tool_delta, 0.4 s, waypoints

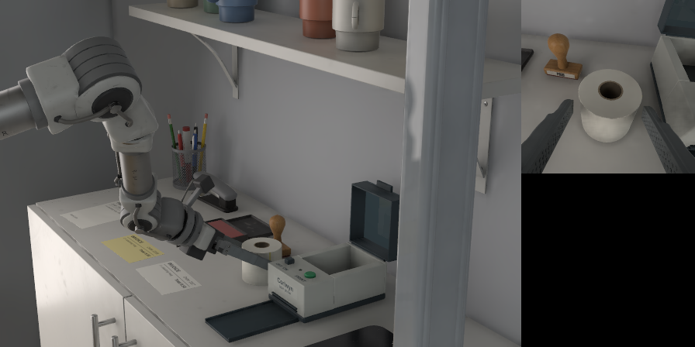R -22 622 1427, 72 53 44, 52 0 -85, 80. Camera 1532, 0 31 95, 100 1 0

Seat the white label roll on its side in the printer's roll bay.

R496501530500500500500
